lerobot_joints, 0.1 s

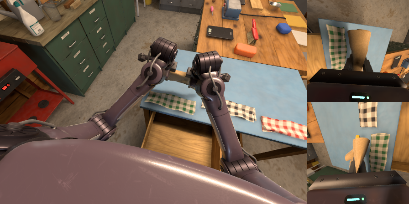R joints 24 6 -33 109 11 -103 -67, 549 -58 1064, 46 0 -89, -89 2 -46, 4. L joints 26 7 -33 111 20 -106 -77, 547 75 1081, 46 0 -89, 89 -2 46, 26. Torso joints 821. Base. Camera 122 18 1516, 50 14 -86, 27 -96 0
{"right_j1.pos": 24.3, "right_j2.pos": 5.5, "right_j3.pos": -33.1, "right_j4.pos": 108.9, "right_j5.pos": 11.5, "right_j6.pos": -103.3, "right_j7.pos": -66.8, "right_grip.pos": 4, "left_j1.pos": 26.1, "left_j2.pos": 7.4, "left_j3.pos": -33.3, "left_j4.pos": 110.9, "left_j5.pos": 20.2, "left_j6.pos": -106.4, "left_j7.pos": -76.7, "left_grip.pos": 23, "t1.pos": 820.9, "forward.pos": 0.0, "left.pos": 0.0, "turn_left.pos": 0.0}

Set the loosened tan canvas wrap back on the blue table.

{"right_j1.pos": 26.0, "right_j2.pos": 3.0, "right_j3.pos": -30.8, "right_j4.pos": 104.8, "right_j5.pos": 10.8, "right_j6.pos": -101.8, "right_j7.pos": -68.9, "right_grip.pos": 3, "left_j1.pos": 27.7, "left_j2.pos": 5.6, "left_j3.pos": -30.9, "left_j4.pos": 106.7, "left_j5.pos": 19.6, "left_j6.pos": -104.8, "left_j7.pos": -78.5, "left_grip.pos": 17, "t1.pos": 821.0, "forward.pos": -0.1, "left.pos": 0.1, "turn_left.pos": 0.0}
